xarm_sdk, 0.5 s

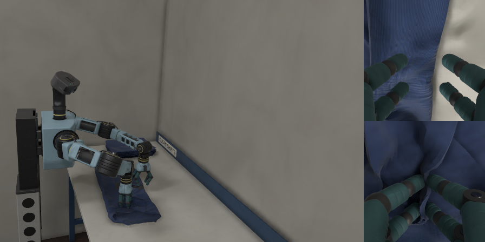R 360 -233 827, 0 0 -100, -44 -90 0, 0, tips 18 -6 132, 19 9 132, -19 6 132, -19 -10 132. L 502 -67 859, -1 0 -100, 100 -1 -1, 36, tips 19 26 131, 19 -26 131, -19 -26 131, -19 26 131. Base. Camera -43 -1719 1750, 41 87 -27, 91 -40 9
right.set_servo_cartesian([359.9, -232.5, 827.3, 179.9, -0.3, -26.1])
right.set_gripper_position(0)
right.move_thumb(18.2, -6.0, 132.3)
right.move_index(18.6, 9.4, 132.5)
right.move_middle(-18.6, 5.6, 132.1)
right.move_ring(-18.6, -10.1, 132.0)
left.set_servo_cartesian([501.6, -66.6, 859.2, -179.6, -0.1, 89.6])
left.set_gripper_position(271)
left.move_thumb(18.7, 26.2, 131.0)
left.move_index(18.6, -25.6, 131.4)
left.move_middle(-18.6, -25.8, 131.0)
left.move_ring(-18.6, 26.1, 131.0)
base.move(0.0, 0.0, 0.0)

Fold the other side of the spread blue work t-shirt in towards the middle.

right.set_servo_cartesian([359.9, -232.5, 827.1, 179.9, -0.3, -26.0])
right.move_thumb(18.1, 14.7, 120.4)
right.move_index(18.6, -21.3, 114.5)
right.move_middle(-18.6, -22.0, 114.4)
right.move_ring(-18.6, 17.6, 115.3)
left.set_servo_cartesian([507.7, -80.2, 827.4, -180.0, 0.1, 85.1])
left.move_index(18.6, -25.6, 131.3)
left.move_middle(-18.6, -25.9, 131.0)
left.move_ring(-18.6, 26.2, 131.0)
base.move(0.1, 0.0, 0.0)
